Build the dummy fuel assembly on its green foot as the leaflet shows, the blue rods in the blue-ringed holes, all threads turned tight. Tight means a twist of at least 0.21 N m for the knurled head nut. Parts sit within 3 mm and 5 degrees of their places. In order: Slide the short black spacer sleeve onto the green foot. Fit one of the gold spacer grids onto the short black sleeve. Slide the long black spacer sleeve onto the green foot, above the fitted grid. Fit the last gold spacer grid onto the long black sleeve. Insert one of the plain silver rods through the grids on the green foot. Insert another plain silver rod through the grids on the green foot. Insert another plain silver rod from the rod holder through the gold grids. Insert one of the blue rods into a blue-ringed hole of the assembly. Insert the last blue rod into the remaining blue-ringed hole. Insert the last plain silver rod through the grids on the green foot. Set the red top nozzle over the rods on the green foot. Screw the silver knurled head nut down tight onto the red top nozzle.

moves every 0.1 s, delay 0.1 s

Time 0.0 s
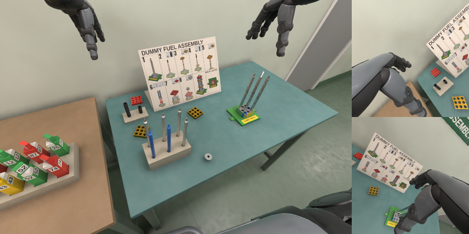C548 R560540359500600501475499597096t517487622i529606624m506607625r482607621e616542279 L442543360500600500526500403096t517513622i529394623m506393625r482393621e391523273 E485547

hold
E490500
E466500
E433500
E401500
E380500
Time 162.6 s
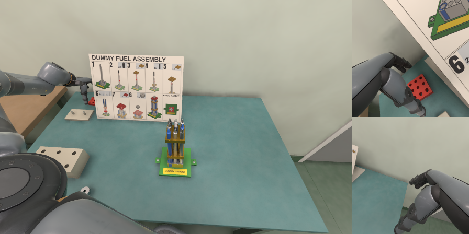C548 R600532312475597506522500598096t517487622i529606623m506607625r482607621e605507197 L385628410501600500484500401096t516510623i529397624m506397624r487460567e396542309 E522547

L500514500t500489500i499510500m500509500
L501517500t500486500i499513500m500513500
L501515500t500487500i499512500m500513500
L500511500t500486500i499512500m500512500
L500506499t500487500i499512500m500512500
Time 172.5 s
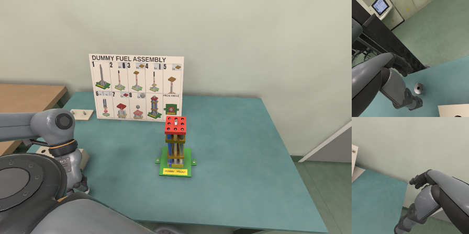C548 R600532312475597506522500598096t517487622i529606623m506607625r482607621e605507197 L420626291500600500471500596066t516495624i527412625m506412625r487460566e383522260 E522547

hold
L500500500
hold
L499502500t500497500i500502500m500503500
L500508500t500492500i499507500m500508500
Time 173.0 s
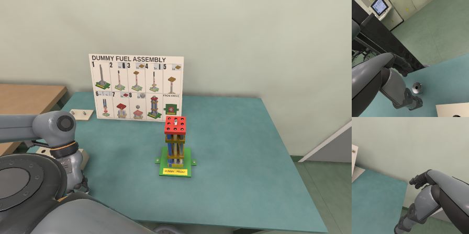C548 R600532312475597506522500598096t517487622i529606623m506607625r482607621e605507197 L420627291500600500471500596065t516494624i527412625m506413625r487460566e383523261 E522547

L501515499t500488500i499511500m500512500
L501517499t500489500i499511500m500512500
L500516500t500490500i499512500m500512500
L499511500t500491500i499512500m500512500
L500506500t500491500i499513500m500512500
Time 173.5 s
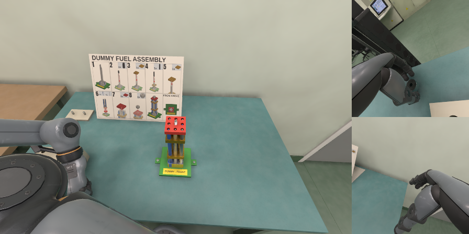C548 R600532312475597506522500598096t517487622i529606623m506607625r482607621e605507197 L420634291500600500471500596035t516480624i526427625m506429625r487460566e382524268 E522547

Lt500490500i499507500m500506500
L500501500t500493500i500504500m500501500
Lt501496499i500502499m500502499
Lt501492497i500505498m500507497r500500497
Lt501488496i499507497m500509496
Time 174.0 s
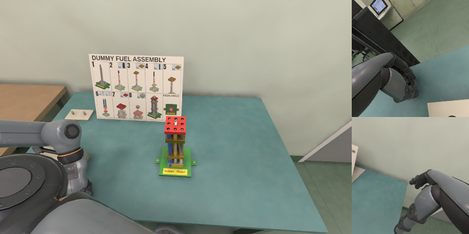C548 R600532312475597506522500598096t517487622i529606623m506607625r482607621e605507197 L420635291500600500471500596020t517473624i525437625m506435625r487460566e382525269 E522547

L500497500t500493498i500504499m500506498r500500497
L500483500t500490498i500506499m500508498r500500497
L502468501500499501500r500500497
L512461503500495501500r500500497e502495473
L524460507500491500500t501487497r500500497e501500480
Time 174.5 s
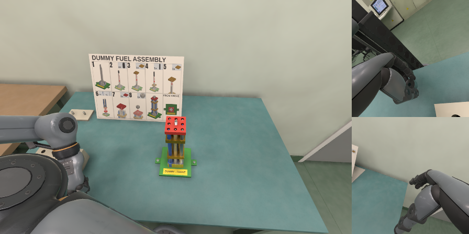C548 R600532312475597506522500598096t517487622i529606623m506607625r482607621e605507198 L422624292499600500468500595019t517474624i525439625m506437625r487460561e383522261 E522547

L531462512500488500500t501485496m500508497e500502490
L535464514500486500500t501484496i500506498r500499498e499504497
L537465514500486499500r500499498
L537465513500486499500m500509496
L537465513500485499500r500499499
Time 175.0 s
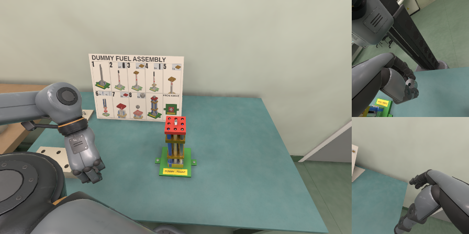C548 R600532312475597506522500598096t517487622i529606623m506607625r482607621e605507197 L438606298500600500448499586019t517474623i525439624m506437625r487459558e383523258 E522547

L537465514500485499500
L536465514500486500500
L537465514500486500500
L537465514500485499500
L537465514500485499500
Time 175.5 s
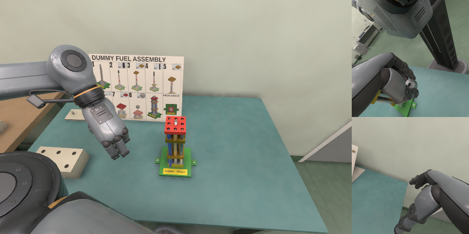C548 R600532312475597506522500598096t517487622i529606623m506607625r482607621e605507197 L460585306499600500425499566019t517474624i525439624m506437625r487458557e382524268 E522547

L536465514500485499500
L537466515500485499500
L538467515500485499500
L540471515500485499500
L543480516501484500500
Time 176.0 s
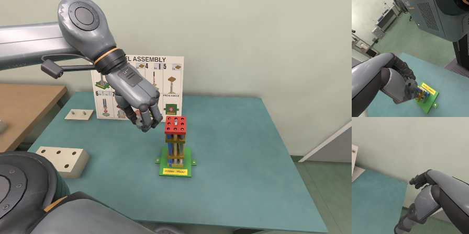C548 R600532312475597506522500598096t517487622i529606623m506607625r482607621e605507197 L481567314500600500410500544019t517474624i525439624m506437625r487458557e386524284 E522547

L544492517501484500500
L536508514500487499500
L525518510500491499500
L512515505
L502507501501498499500
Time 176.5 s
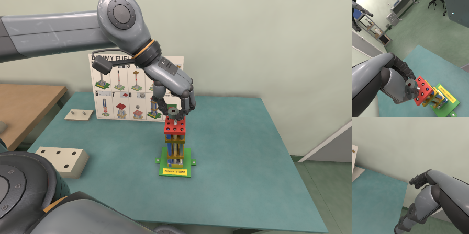C548 R600532312475597506522500598096t517487622i529606623m506607625r482607621e605507197 L497570319500600499403500525019t517474624i525439624m506437625r487458557e393526300 E522547

L499502500
hold
R500500500
L501502500502500500500
L501503498504500500500
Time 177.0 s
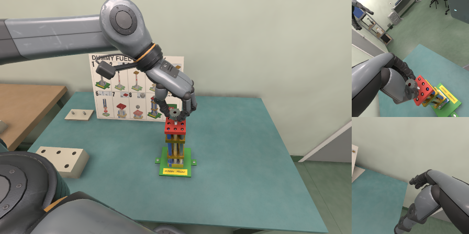C548 R600532312475597506522500598096t517487622i529606623m506607625r482607621e605507197 L497571320500600501403500524019t517474624i525439624m506437625r487458557e393526299 E522547

L501504498
L500504499
L500506500
L500507501
L500505500
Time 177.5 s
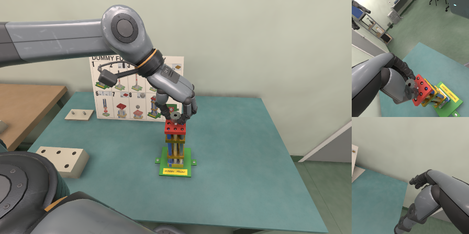C548 R600532312475597506522500598096t517487622i529606623m506607625r482607621e605507197 L498574319500600503403500524019t517474624i525439624m506437625r487458557e392526299 E522547

hold
hold
hold
L500501500
L500502500
L500502500t500484495r500499499
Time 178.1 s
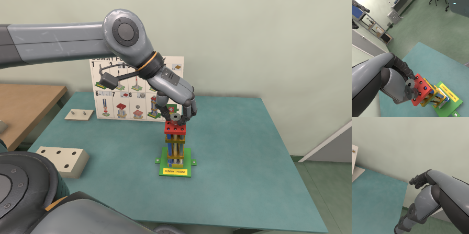C548 R600532312475597506522500598096t517487622i529606623m506607625r482607621e605507197 L498574319500600504403500524019t517474623i525439624m506437625r487458557e392526299 E522547

L500502500500504500500
L499502500500523501500e510500515
L499502500500544501500
L499501500500555501500
L499501500500557501500
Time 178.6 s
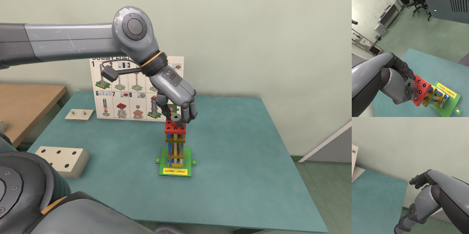C548 R600532312475597506522500598096t517487622i529606623m506607625r482607621e605507198 L497575319501600504422499563019t516474623i525439624m506437624r486457556e400528310 E522547

L499501500500557500500
L499501500500557500500
L499501500500557501500e543504529
L499500500501553501500
L500500499500534501500
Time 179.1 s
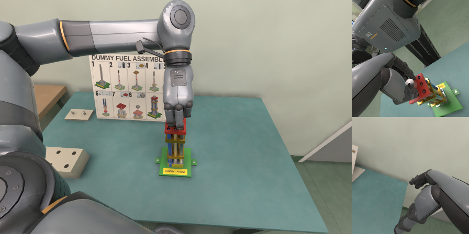C548 R600532312475597506522500598096t517487622i529606623m506607625r482607621e605507197 L497575320504600500515499599019t516474623i525440624m506437624r486457556e421531326 E522547

L500500498500513501500
hold
hold
Lt500488497i500503499m500506497
L500499498t500496499i500501499m500502499
L500500498t500501500i500499500m500499500
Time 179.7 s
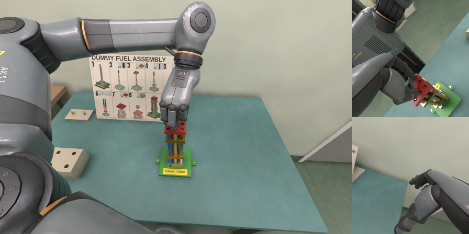C548 R600532312475597506522500598096t517487622i529606623m506607625r482607621e605507197 L497575320503600500534499594020t517475623i525439624m506438624r486457556e423531327 E522547

Lt500501500i500499500m500498500
L500500498500501502500t500501500i500498500m500498500
L501499498500501504500t500501500i500497500m500497500
L501499498t500504499i501492500m500493500r500501502
L502499496t500505500i501490501m500492501r500501505
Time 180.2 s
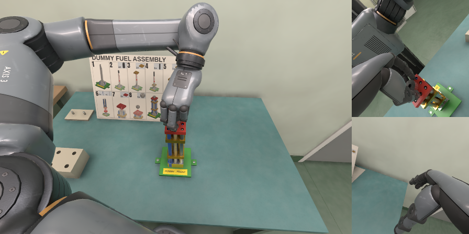C548 R600532312475597506522500598096t517487622i529606623m506607625r482607621e605507197 L497575319500600500535500594028t517480623i525435624m506433624r486457556e425531328 E522547

L506499491500497500500m500494500r500501506
L509499485500495500500m500497500r500501505
L506500481500494500500t499500500r500501505
L500500479500494500500t500497500i500499500r500501504
L489500482500494500500t500494500r500501503
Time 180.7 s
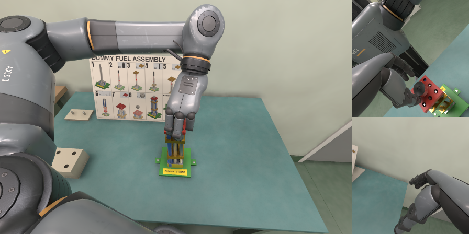C548 R600532312475597506522500598096t517487622i529606623m506607625r482607621e604507197 L499575311500600500527500596045t515489624i526428625m506427624r487459565e425531328 E522547

L481500487500493500500t502492500
L478500500500493500500t506491500r500500501
L480500514500492500500t509493500
R497500503 L489501523499492500500t508500501
L501502524499493500500t505505501e499498499
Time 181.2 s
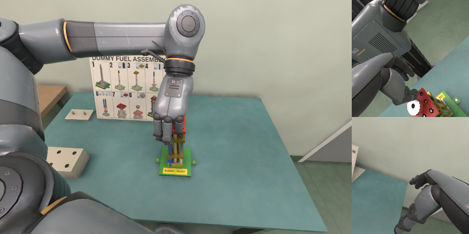C547 R600532312475597506522500598096t517487622i529606623m506607625r482607621e605507198 L492574313500600500516500599031t518475623i526427625m506427624r487459566e416531324 E522547

R502501501 L513502518500493500500t502506501
R503500498 L520500509500494500500t498503500
L520500499500494500500t497502500
L518500492500494500500t495500500
L512500485500494500500t495497500
